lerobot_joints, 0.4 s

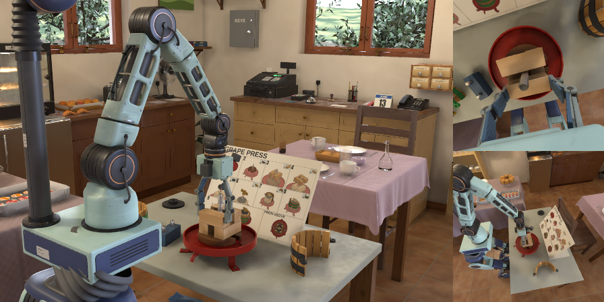R joints 7 17 0 129 0 34 -6, 386 -48 143, -1 0 -100, -1 -100 0, 93. Torso joints 328. Base. Camera -727 -914 674, 78 58 -23, 60 -80 1
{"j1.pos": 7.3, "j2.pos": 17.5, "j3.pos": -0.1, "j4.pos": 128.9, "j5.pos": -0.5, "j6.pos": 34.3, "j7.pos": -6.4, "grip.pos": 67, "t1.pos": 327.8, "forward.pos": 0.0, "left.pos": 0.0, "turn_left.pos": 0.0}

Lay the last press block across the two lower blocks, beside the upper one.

{"j1.pos": 7.3, "j2.pos": 17.5, "j3.pos": -0.1, "j4.pos": 128.9, "j5.pos": -0.5, "j6.pos": 34.3, "j7.pos": -6.4, "grip.pos": 81, "t1.pos": 327.8, "forward.pos": -0.2, "left.pos": 0.2, "turn_left.pos": 0.0}
